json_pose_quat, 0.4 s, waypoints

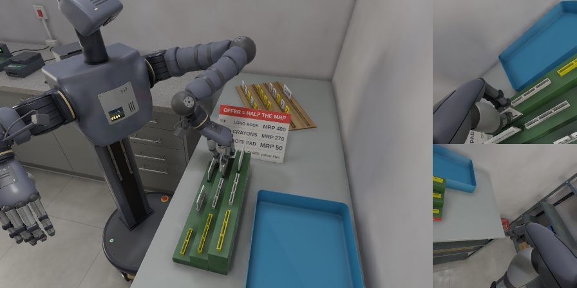R 370 -361 1154, 0 0 -100, 98 -17 0, 96, tips 15 -12 123, 21 106 124, 4 106 125, -13 107 122, -28 104 102. L 482 113 1048, 3 4 -100, -87 -48 -4, 0, tips 15 -40 125, 24 -54 126, 6 -55 125, -10 -43 56, -22 -41 51. Base. Camera 884 -344 1641, -51 55 -66, 74 67 -1
{"right": {"position": [0.370, -0.361, 1.154], "rotation": [0.001, 0.766, 0.642, 0.000], "gripper": 0.096, "thumb": [0.015, -0.012, 0.123], "index": [0.021, 0.106, 0.124], "middle": [0.004, 0.106, 0.125], "ring": [-0.013, 0.107, 0.122], "little": [-0.028, 0.104, 0.102]}, "left": {"position": [0.482, 0.113, 1.048], "rotation": [0.025, -0.862, 0.507, -0.001], "gripper": 0.000, "thumb": [0.015, -0.040, 0.125], "index": [0.024, -0.054, 0.126], "middle": [0.006, -0.055, 0.125], "ring": [-0.010, -0.043, 0.056], "little": [-0.022, -0.041, 0.051]}, "base": [0.000, 0.000, 0.000]}

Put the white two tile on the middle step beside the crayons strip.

{"right": {"position": [0.369, -0.359, 1.155]}, "left": {"position": [0.484, 0.107, 0.988], "rotation": [0.023, -0.857, 0.515, -0.003], "thumb": [0.017, -0.056, 0.119], "index": [0.022, -0.045, 0.123], "middle": [0.005, -0.047, 0.122], "little": [-0.021, -0.041, 0.051]}}
